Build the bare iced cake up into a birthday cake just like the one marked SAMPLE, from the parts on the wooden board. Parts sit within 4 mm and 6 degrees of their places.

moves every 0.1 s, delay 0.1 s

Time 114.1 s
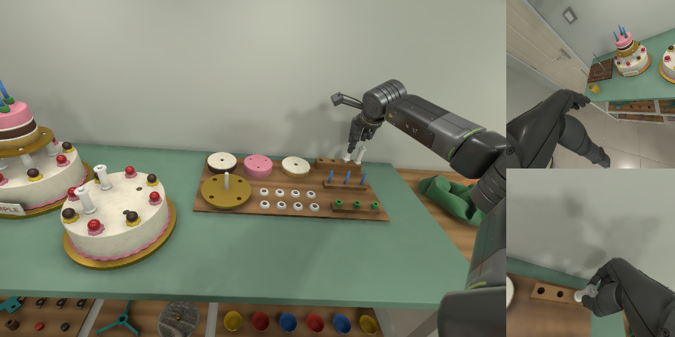C537 R584592416500600500531500595004t515534624i516562625m507544571r490540563l479539556e601549317 L366530257500600500557500418096t515512623i521394624m504394625r487393622l472396602e381527173 E465530

R486466493500499500500m500500497r500500497l500500498
R464474484500497500500m500500497r500500497l500500498e499491498
R445483476500494500500
R435488472500492500500m500500497r500501498l500501498
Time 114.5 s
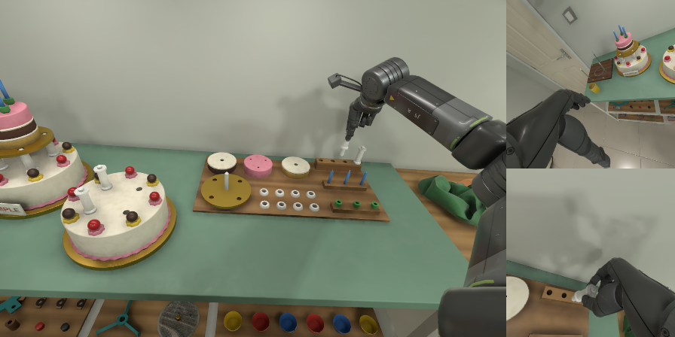C536 R571582411500600501527499596004t515534624i515562625m507544568r490540560l479540554e601546317 L366530257500600500557500418096t515512623i521394624m504394625r487393622l472396602e381527173 E465530

R433491471499491500500
R433493471499490500500
R432493471499489500500m500500498r500501499l500501499
R433492471500488500500e483486510
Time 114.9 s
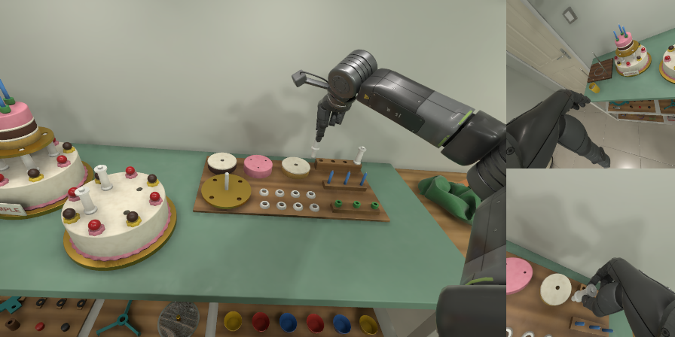C536 R545579400500600500514500599004t515534624i515562625m507544565r490541558l478541552e597544320 L366530257500600500557500418096t515512623i521394624m504394625r487393622l472396602e381527173 E465530

R433491471500488500500
R434491471500487500500
R434492471499487501500
R434493471499487501500
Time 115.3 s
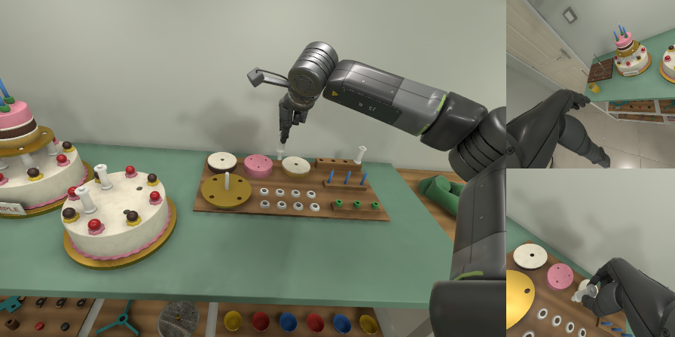C537 R519576389501600500496500600004t515534624i515562625m507544564r490542558l478541552e588538325 L366530257500600500557500418096t515512623i521394624m504394625r487393622l472396602e382527173 E465530

R434492471500487501500e465482513
R435492472500487500500e463480511
R434491471500487500500
R434492471500487500500
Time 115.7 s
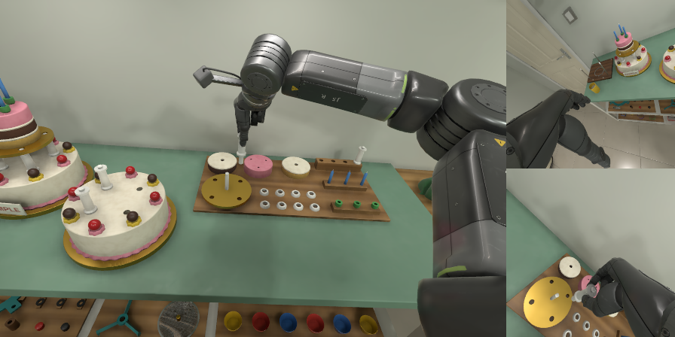C536 R492573378501600500479500598004t515534624i515562625m507544564r490542558l478541552e573531330 L366530257500600500557500418096t515512623i521394624m504394625r487393622l472396602e382527173 E465530

R434492472500488501500
R435492472500489501500
R435492472500490501500e447487502
R435492471500491500500
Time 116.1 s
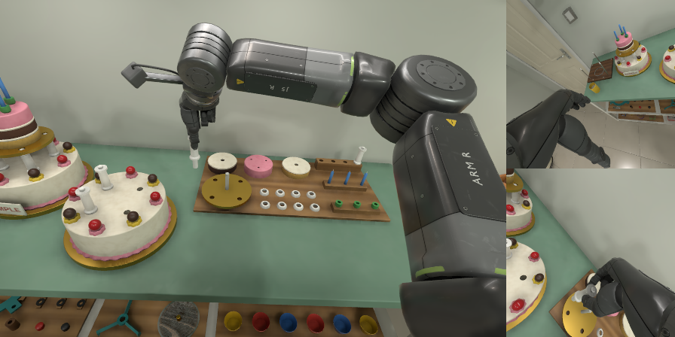C536 R466571367501600500464500593004t515534624i515562625m507544564r490542558l478541552e554526333 L366530257500600500557500418096t515512623i521394624m504394625r487393622l472396602e382527173 E465530

R438496472500492501500
R444506475500494501500
R461517483500496501500
R481522492
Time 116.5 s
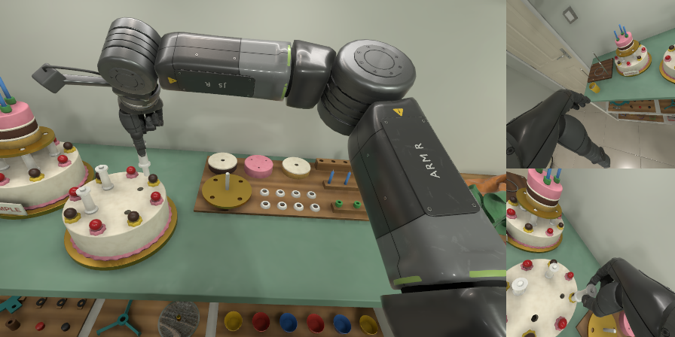C536 R443573357501600500456500590004t515534624i515562625m507544564r490542558l478541552e534525332 L366530257501600500557500418096t515512623i521394624m504394625r487393622l472396602e382527173 E465530

R497519498
R502510500
hold
hold
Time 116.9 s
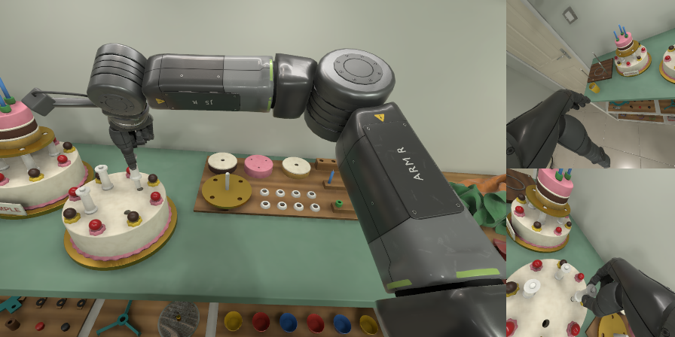C536 R442578357500600500455500589004t515534624i515562625m507544564r490542558l478541552e533527332 L367530257500600500557500418096t515512623i521394624m504394625r487393622l472396602e382527173 E465530

hold
hold
R502499500
hold
hold
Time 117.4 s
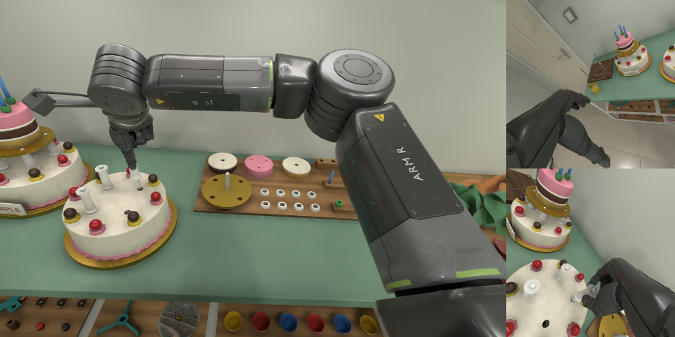C536 R442578357500600500455500589004t515534624i515562625m507544564r490542558l478541552e533528332 L366530257501600500557500418096t515512623i521394624m504394625r487393622l472396602e382527173 E465530

R503499500
hold
R503499501
hold
hold
